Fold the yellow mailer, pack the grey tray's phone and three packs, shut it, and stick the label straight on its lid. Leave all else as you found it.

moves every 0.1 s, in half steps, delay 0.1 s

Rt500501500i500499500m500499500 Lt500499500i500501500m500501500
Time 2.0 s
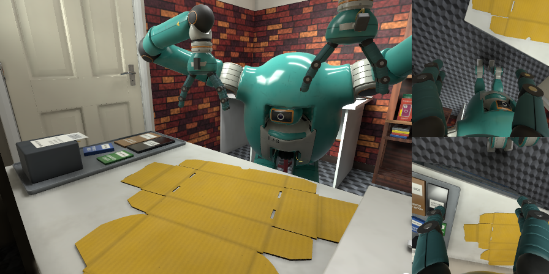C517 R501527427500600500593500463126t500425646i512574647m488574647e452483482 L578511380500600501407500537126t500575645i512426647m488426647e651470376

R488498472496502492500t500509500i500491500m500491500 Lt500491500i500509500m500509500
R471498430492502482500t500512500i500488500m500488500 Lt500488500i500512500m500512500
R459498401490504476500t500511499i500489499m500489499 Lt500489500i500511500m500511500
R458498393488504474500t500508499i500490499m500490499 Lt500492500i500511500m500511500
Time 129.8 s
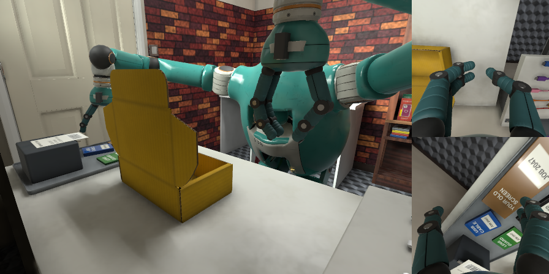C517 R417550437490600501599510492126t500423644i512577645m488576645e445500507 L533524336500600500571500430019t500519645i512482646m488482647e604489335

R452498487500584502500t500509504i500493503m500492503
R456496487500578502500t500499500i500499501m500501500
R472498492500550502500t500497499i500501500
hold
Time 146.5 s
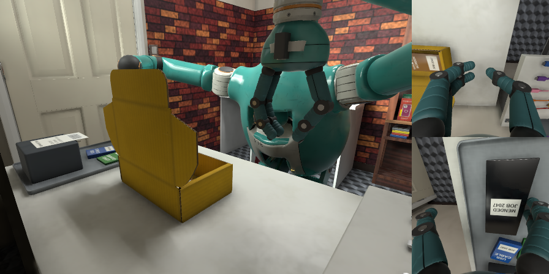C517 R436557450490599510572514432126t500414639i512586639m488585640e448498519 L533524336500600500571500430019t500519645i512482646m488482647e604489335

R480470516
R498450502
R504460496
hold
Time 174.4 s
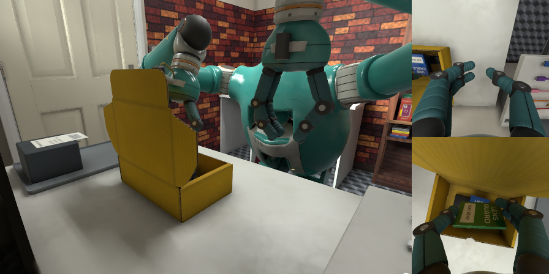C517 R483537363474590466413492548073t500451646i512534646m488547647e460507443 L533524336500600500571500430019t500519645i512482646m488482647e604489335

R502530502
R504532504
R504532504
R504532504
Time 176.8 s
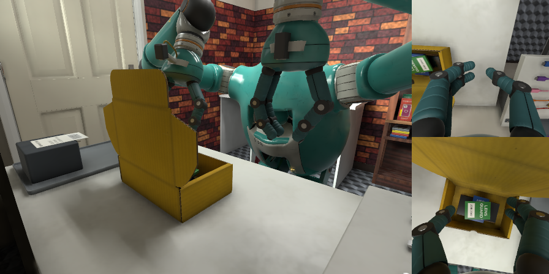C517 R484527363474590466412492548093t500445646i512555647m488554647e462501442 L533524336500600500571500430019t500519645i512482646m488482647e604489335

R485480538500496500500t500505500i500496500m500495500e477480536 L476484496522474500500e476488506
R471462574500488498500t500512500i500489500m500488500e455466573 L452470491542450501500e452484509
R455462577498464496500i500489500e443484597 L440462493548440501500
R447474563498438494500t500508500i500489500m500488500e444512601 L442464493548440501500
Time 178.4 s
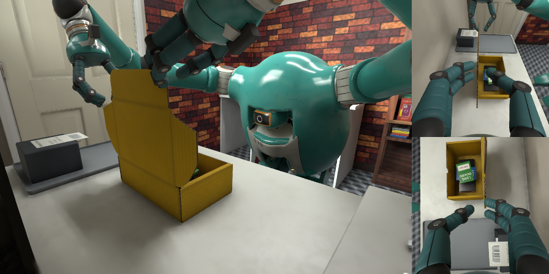C517 R447516380536587466430501428017t500480644i512515645m488515645e450502462 L490501337439551561571500571019t500519645i512482646m488482647e588496335

Rt500502500i500499500m500499500 L476518524t500496501i500504501
Rt500497502i500504502m500503502 L492506510500500502500t500495500i500505500m500505500
Ri500503501m500502501 Lt500494500i500506500m500506500
R500502500500500500500 Lt500494500i500506500m500505500
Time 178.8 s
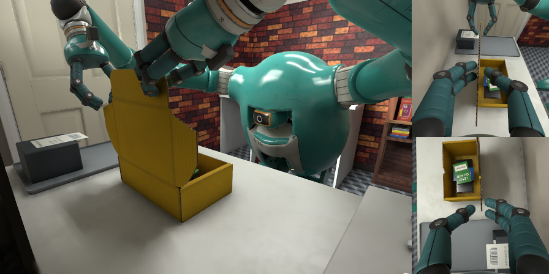C517 R447516379535587465430500429017t500482645i512516646m488516646e451502460 L486505341438550561570500571010t500514646i512486647m488487647e586498335

Lt500495500i500506500m500506500
R500500500 Lt500494500i500506500m500506500
Lt500497499i500503499m500503499
Lt500489494i500509495m500509495
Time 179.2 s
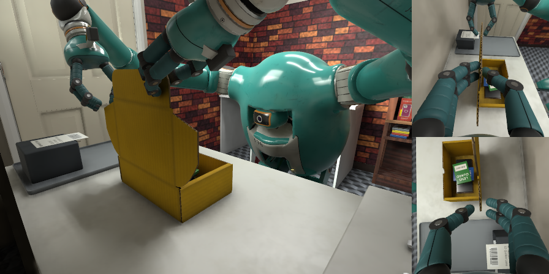C517 R447517379535587465430500429020t500481645i512518647m488518646e450503460 L486505341438550561570501571000t500509646i512492648m488492648e587499335

L500500500t500480488i500515491m500515491
L502500502496500504500t500476485i500518490m500518490
L510502508478500522500e540522485
L518506516457500541500i500518491m500518491e580530479
L522510518447500551500t500478487i500519491
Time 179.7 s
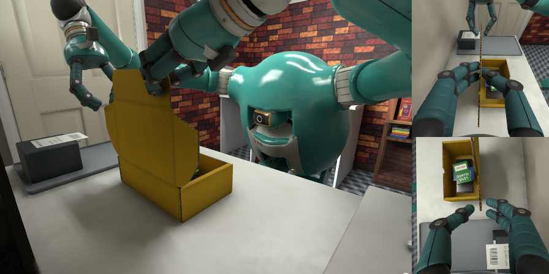C517 R447517379536587465430500429020t500481645i512518647m488518646e450502460 L486505342435550557570510571000t500507645i512493646m488493646e590500334

L522516518445500555500i500520490
L518522514443500555500
L516530514443502555500i500523488m500515492
L512538510443502553500e566536503
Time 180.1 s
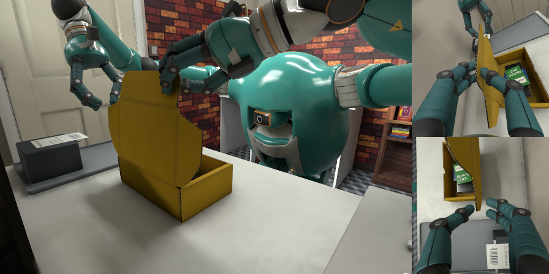C517 R447516379535587465430500429020t500481645i512518647m488518646e450503460 L490506345416538538554562557000t500506644i512489647m488495645e610507331

L508544506441500553500
L504548502441500553500
L500550500443502553500
L496548496445500553500t500481489i500524488m500518491
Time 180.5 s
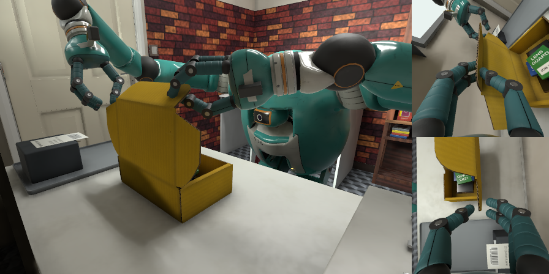C517 R447517379535587465430500429020t500481645i512518647m488518646e450502460 L492511348405515527521595522000t500505644i512490647m488493646e621517332

L494544494447500551500t500484491i500519491m500515493
L496532492468498530500t500494497i500507498m500507498
L498518494492498506500t500501500i500499500m500501500
L500506496504500494500t500502499i500497500m500500499
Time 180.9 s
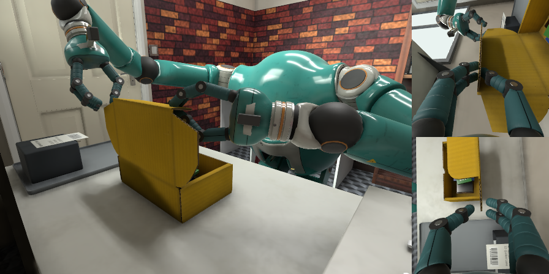C517 R447517379535587465430500429020t500481645i512518647m488518646e450502460 L492517347404491526488599488000t500506644i512491646m488491647e619545337

L504504496508500490500t500499499i500500499m500502499e512470488
L538500487516500484500t500501500i500500499m500502499
R500500500 L578494475524498474500t500506501i500497499m500498499
L582488471531490464500t500510501i500493499m500495498e596382503
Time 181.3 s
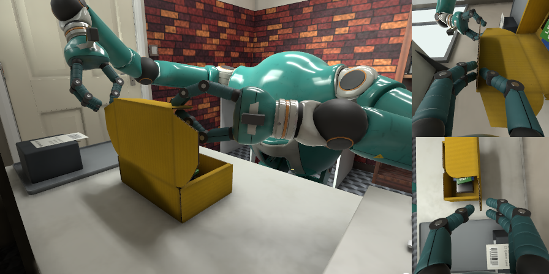C517 R447517379536587465430500429020t500481645i512518647m488518646e450503460 L495517346403495525494600494002t500507644i512487647m488487648e624539336

L564488471537482455500t500510501i500493499m500494499e580336509
Re500500500 L544488469539476451500i500497500m500496500e548342517
L535488465537474451500i500500501e524386518
L525488462537474449500t500502501e496438506
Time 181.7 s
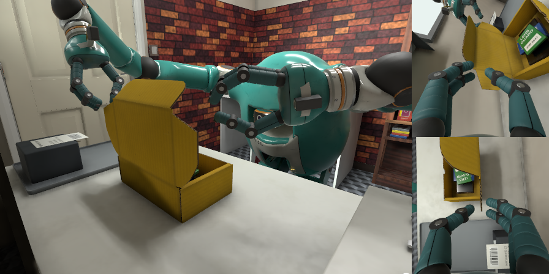C517 R447516379535587465430500429020t500481645i512518647m488518646e450502460 L510515340403520515523595520019t500517645i512480646m488482646e640510338

L509488464539478443500e454478485
L488490468541482437500
L470492472541486433500
L462492475539488435500
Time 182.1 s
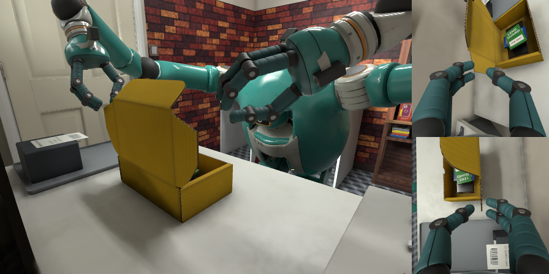C517 R447517379535587465430500429020t500481645i512518647m488518646e450503460 L512513332417554512552569550020t500519646i512481647m488482646e632502335

L460494481535490441500
L462496483533492444500
L460506489529494450500
L456524497527494456500
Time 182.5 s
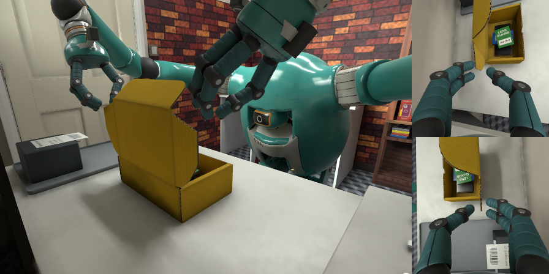C517 R447517379535587465430500429020t500481645i512518647m488518646e450503460 L505512327446580525569525568020t500519646i512481647m488482646e600498333

L466526503518496470500
L484514504506498486500
hold
hold
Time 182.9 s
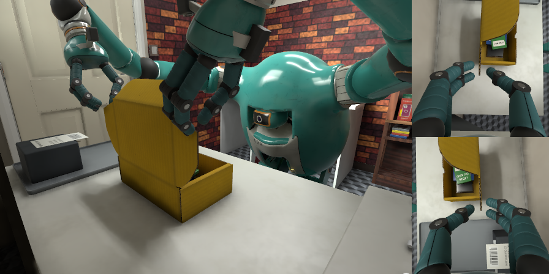C517 R447517379535587465430500429020t500481645i512518647m488518646e450503460 L499516328465587535570500571020t500519646i512481647m488482646e581495338

R500502498 L498504500
R506516494 L492518506500500502500
R512528490498500502500e492516512 L488530512498500502500e512512492
R516534490 L486536514498502502500
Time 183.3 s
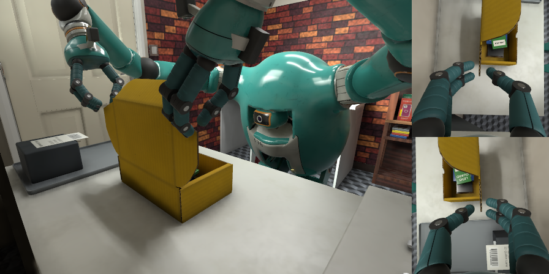C517 R448518378535587465430500429020t500481645i512518647m488518646e450504460 L498517328464587535570500571020t500519646i512481647m488482646e581496337

R514532490498502502500t500504500i500496500m500496500 L486534516498502504500t500495500i500505500m500503501
R510522492498502502500i500495500 L492524510t500494500i500506500m500504501
Rt500505500i500495500m500495500 Lt500494499i500506499m500505500
Rt500505500i500495500m500495500 Lt500494500i500506500m500506500
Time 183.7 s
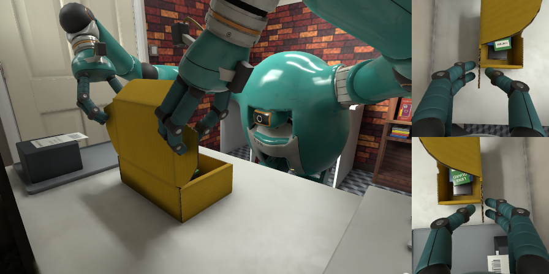C517 R450524376534587464429498429015t500483645i512515647m488515646e449507462 L496524331463587534571503571014t500516646i512485647m488484647e583499336

Rt500504500i500495500m500495500 Lt500495500i500506500m500506500
Rt500505500i500495500m500495500 Lt500495500i500505500m500506500
Rt500504500i500494500m500495500 Lt500495500i500506500m500506500
Rt500505500i500499500m500495500 L500500500t500496498i500504498m500504498
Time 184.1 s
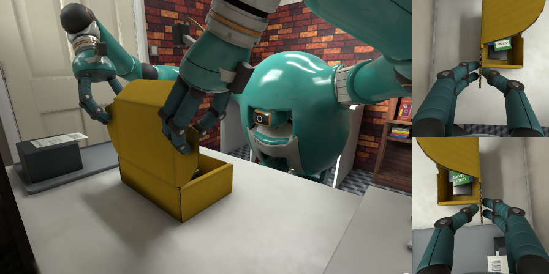C517 R451524376533587463429497429004t500489645i512510647m488510647e449508462 L496524331463586534571503571001t500510646i512491647m488491647e583499336

Rt500505500m500499499 Lt500487493i500511495m500510495
Rt500508496i500492496m500493497 Lt500478487i500517491m500516491
Rt500516491i500484493m500486493 Lt500476485i500518490m500518490
Rt500522485i500478489m500479489 Li500519490m500518491
